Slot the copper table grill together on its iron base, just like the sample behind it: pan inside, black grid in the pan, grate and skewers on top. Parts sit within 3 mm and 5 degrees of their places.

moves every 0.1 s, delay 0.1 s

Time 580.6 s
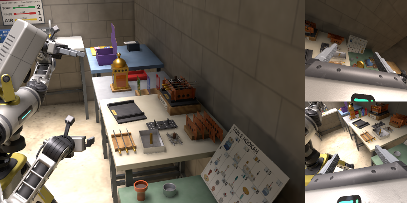C524 R430650512505539592600499496110e383678433 L420598607596523485492471405110e358628673

hold
R500500499
R500501497499501500500
R499504487497503501500
R499508475494506503500
R498513462492509504500
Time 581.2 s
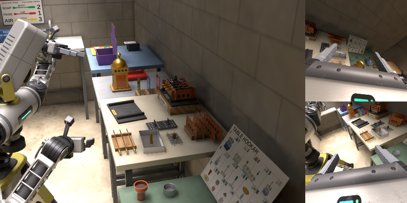C524 R430651509506541591600499494110e381677432 L420598607596523485492471405110e358628673

R498516453489511505460
R497517448488511505460
R497517446488512506460
R497518446487512506460e468485488
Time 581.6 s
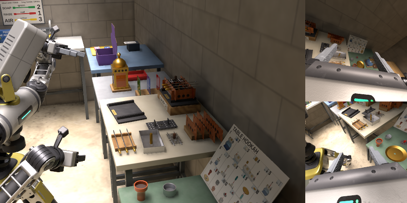C524 R429657490516554582598504478070e367671423 L420598607596523485492471405110e358628673

R497518446487512506460
R497517445487512506489
R497517445487512505500
R497517445487513505500
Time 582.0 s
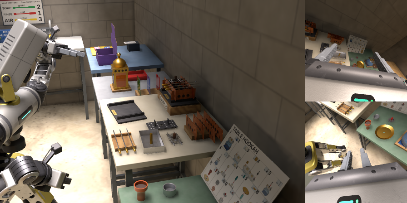C524 R428663470524568570592506462026e355666419 L420598607596523485492471405110e358628673

R496518444487513506500
R496518444487512506500e487493498
R496517445488512506500e487489497
R496515449488512505500
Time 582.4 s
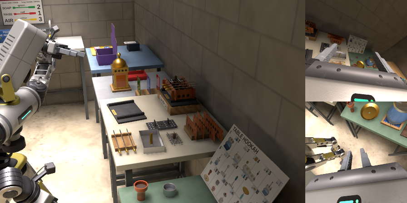C524 R426670446529581551584505445026e349664419 L420598607596523485492471405110e358628673

R497513456490510504500
R498510470493507503500
R499505484496504502500
R500502494
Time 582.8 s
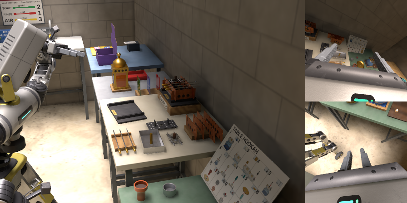C524 R425676426530589534574501433026e346662418 L420598607596523485492471405110e358628673

R500501498
hold
hold
hold
B500500503
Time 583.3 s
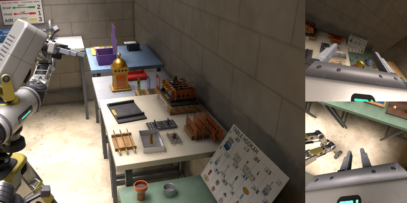C524 R424677424529590531572500431026e346662418 L419598607596523485492471405110e358628673

B500500510
B500500521
B500500532
R501500501 B500500542
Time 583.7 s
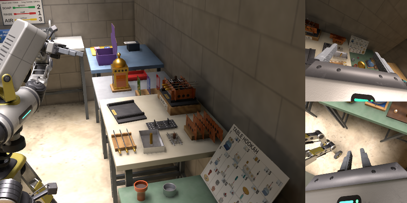C524 R429677427528590532575500434026e350662418 L417598610597523489496471404110e354628673

L499500501 B500500551
B500500559
B500500565
B500500571
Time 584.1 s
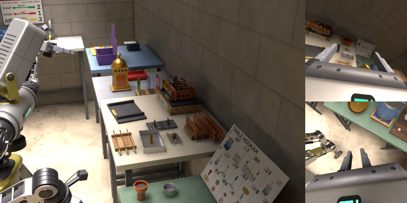C524 R447677442522590536585500447026e369662420 L405598621597523504511471405110e335628673

B500500576
R501500501 B500500579
B500500580
B500500580
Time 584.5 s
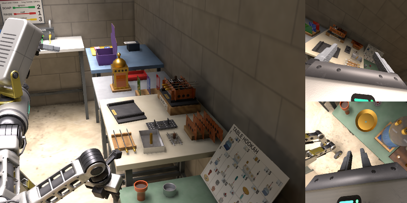C524 R469677468513590540595500468026e396662428 L387598632594523526533471410110e307628667

B500500579
B500500577
B500500573
B500500567
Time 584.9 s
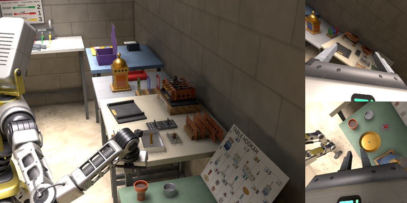C524 R483677499504591542600500491026e422661443 L365598639585523548553471420110e280628655

R500500499 B500500560
B500500552
R500500499 B500500543
B500500534
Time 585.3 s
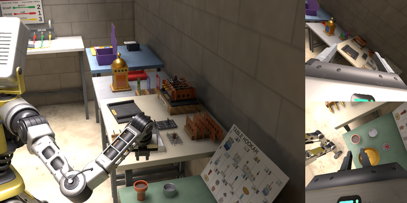C524 R489677523496591542600500508026e440662459 L349598641575523561566471430110e261628641

R500500499 L501500500 B500500524
B500500513
R500500499 L501500500 B502500507
B508500514
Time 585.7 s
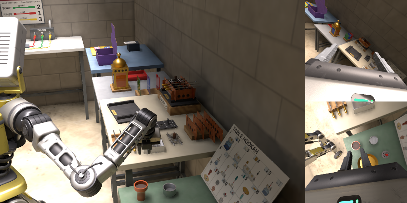C524 R490677532494590542599500514026e446662466 L343598641571523566570471435110e254628633

B518500529
R500501502 B527501545
L500501502 B535502557
R500500502 B540503565
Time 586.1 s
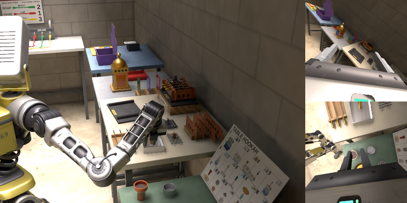C524 R497677552490590542597500524026e457662479 L340598647564523573576471442110e251628631

B542503570
B541503570
B539502565
B534501556
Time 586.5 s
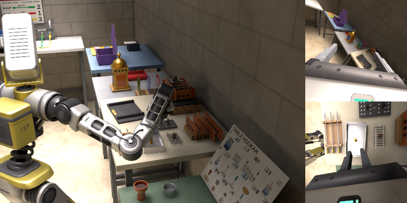C524 R503677597481590538590500543026e479662517 L330598657548523584586471459110e247628624

B526501544
B517501529
R500499498 B508501512
R501500497 L501499499 B507500497
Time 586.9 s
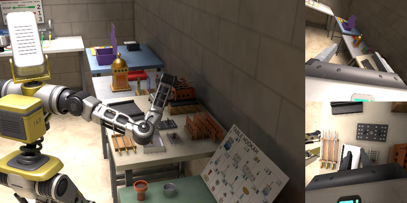C524 R503677623477591536584500554026e489662544 L324598663538523589591471469110e245628619

B516499485
B531499476
B545499467
L501501503 B555498461
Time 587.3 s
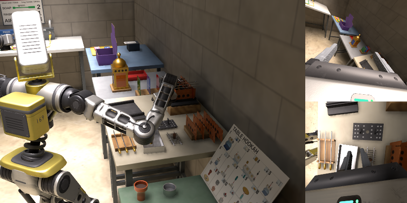C524 R509677623479590537587500549026e490662546 L332598672543523587589471464110e249628629

R500500500 B560498456
B563498454
B562497454
B557497457
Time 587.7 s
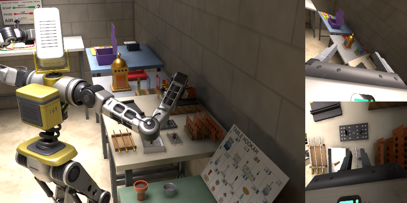C524 R524677628484590540593500537026e496662554 L355598700554523581583471453110e267628666

B549498462
B539499470
B527499480
B513500490
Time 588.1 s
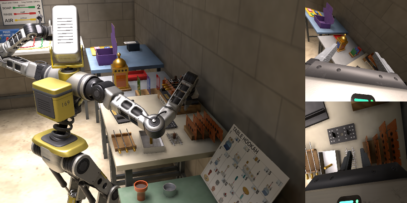C524 R536677629488590541596500528026e501662559 L375598718561523575578471445110e287628697

R500500500
R499499500
hold
hold
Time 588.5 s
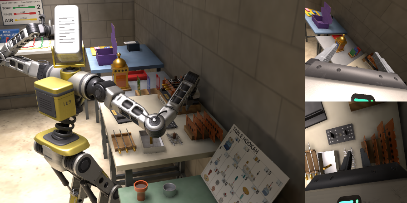C524 R538677629489590541596500526026e502662560 L378598720563523574577471444110e290628701

hold
L499500500
hold
hold
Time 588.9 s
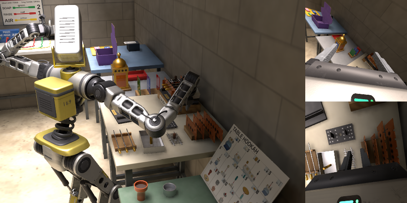C524 R538677630489590541596500526026e502662560 L378598720563523574577471444110e290628701

hold
R500501499
R501503498e498499497
R502508495500501500500e496499494
R503513493e494504494
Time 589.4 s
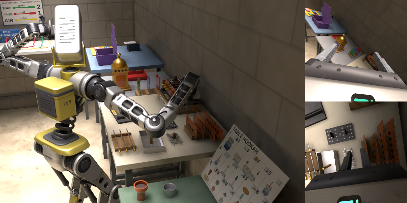C524 R538678629489590541597500526026e502662559 L378598720563523574577471444110e290628701

R502515494
R502513497
R501510499
R500507499
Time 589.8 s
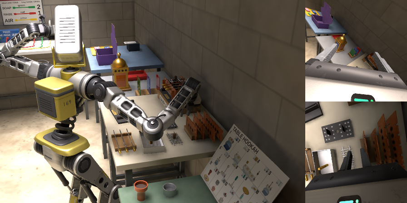C524 R539684627489590541597500525026e499664558 L378598720563523574577471444110e290628701

R500504500
hold
R500500500
hold
hold
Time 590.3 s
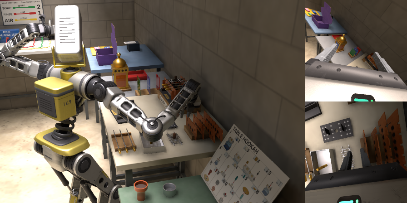C524 R539685627489590541597500525026e499665557 L378598720563523574577471444110e290628701

R504501501
R509503502
R517505505500501500500
R523509506
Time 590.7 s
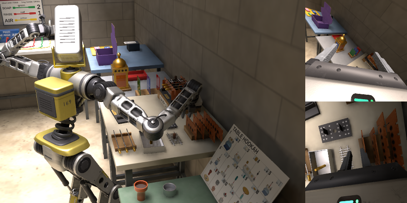C524 R542686627489590541597500525026e500664558 L378598720563523574577471444110e290628701

R518516505
R509523502500500499500
R503524501
R501521500
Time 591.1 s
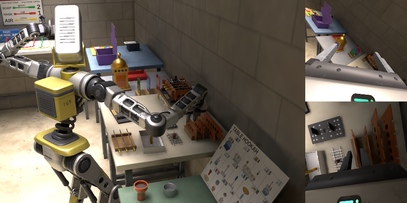C524 R548694629490591541597500525026e502660559 L378598720563523574577471444110e290628701

R500514500
R500507500
hold
R500500500
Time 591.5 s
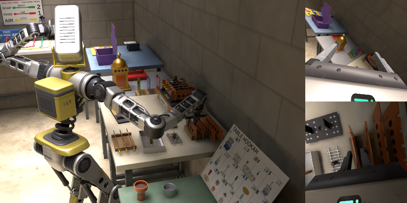C524 R548699629490591541597500525026e501663559 L378598720563523574577471444110e290628701

R500500500500500500474
hold
hold
hold
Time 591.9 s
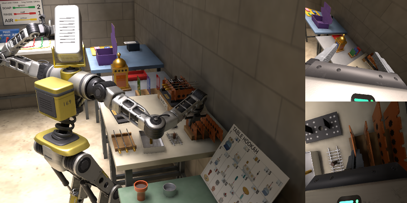C524 R548699629490591541597500525002e501663559 L378598720563523574577471444110e290628701

hold
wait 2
Re499509504
Re498516507
R500499500e498515507
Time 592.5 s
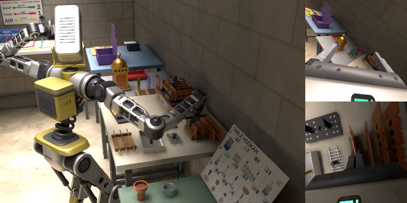C524 R548699629490591541597500525003e501664560 L378598720563523574577471444110e290628701

R500497500e499509505
R500491500e501500502
R500479500
R498468502500501500500
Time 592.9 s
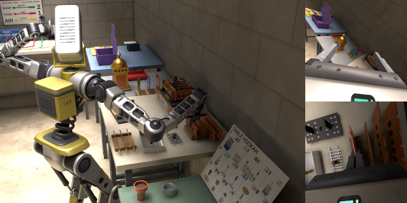C524 R548697629490591541597500525003e501668562 L379598720563523574577471444110e290628701

R493463506500503500500
R486467513500506500500
R476479523500510500500
R468492531500514500500
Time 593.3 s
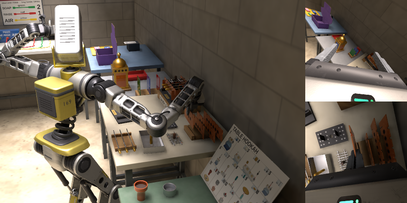C524 R544683633493591541598500518003e503662562 L379598720563523574577471444110e290628701

R464499535500516501500
R462501536500516501500
R462501536500516501500e509486506
R462501536500517501500e512494515
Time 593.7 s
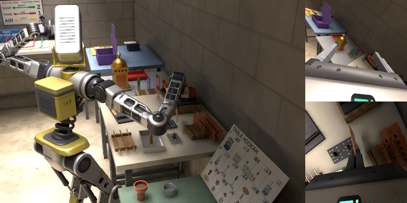C524 R528683648502591541600500495003e504661563 L379598720563523574577471444110e290628701

R464501534500517501500e513509527
R465501534500516501500e514518539
R464501535500515501500e512524550
R462501536500516500500e509525559
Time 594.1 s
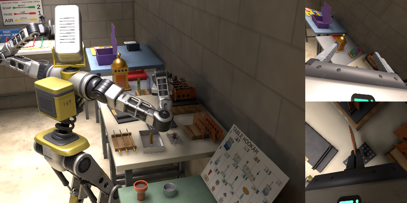C524 R513684663511592538596501471003e510663574 L379598720563523574577471444110e290628701

R461501537500517501500e508514562
R461501537500517501500e507501561
R462500536500517501500e504492561
R461500535500516501500e500487561
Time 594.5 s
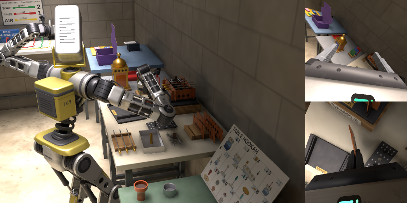C524 R498684677519592535587501451003e513669600 L379598720563523574577471444110e290628701

R461501535500516501500e496482561
R461502535500517501500e491478561
R462501535500517501500e485474560
R461501535500517501500e480472557
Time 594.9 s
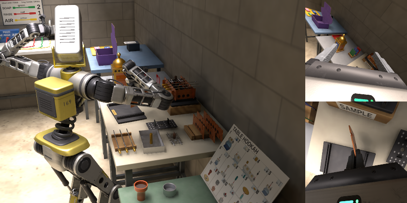C524 R480685694527592528570501428003e512662626 L379598720563523574577471444110e290628701

R461501535500517501500e474471554
R461501534500517501500e470468550
R462501533500516501500e465467546
R465502531500515500500e465470538
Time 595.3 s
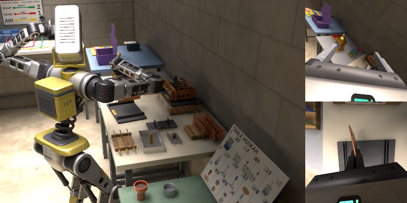C524 R463686709533593519550500413003e501649650 L379598720563523574578471444110e290628701

R473505524500511500500e470477528
R482508516500507501500e478487517
R491508508500504501500e489492508
R497507503e497494502
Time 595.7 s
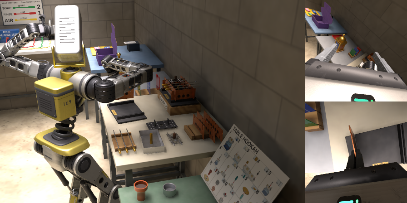C524 R453689718535593514537500407003e488639663 L378598720563523574577471444110e290628701

R499505500e501494499
Re501494499
hold
hold
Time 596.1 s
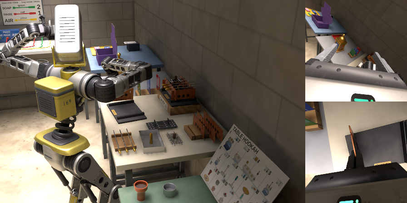C524 R452691718535593513535500406003e487637663 L378598720563523574577471444110e290628702

hold
R499500500
R498502500
R498504500
R498505500
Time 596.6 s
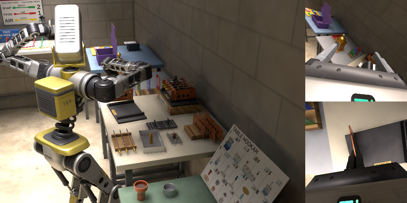C524 R452692718535593513535500406003e487637663 L378598720563523574577471444110e290628702

R499505500
R501505500
R501504500500499499500
R501502500
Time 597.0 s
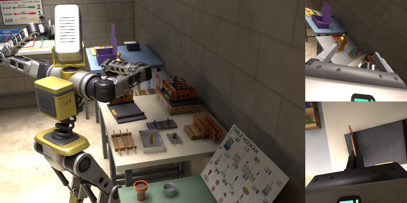C524 R452694719535593513536500407003e487638664 L378598720563523574577471444110e290628702

R500502500501500498500
R499503499501500496500
R499504499501500496500
R499505500
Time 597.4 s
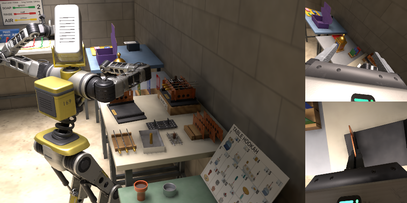C524 R452696718539591515536500407003e486639664 L378598720563523574577471444110e290628702

R499505500
R499503500
R500501500
hold
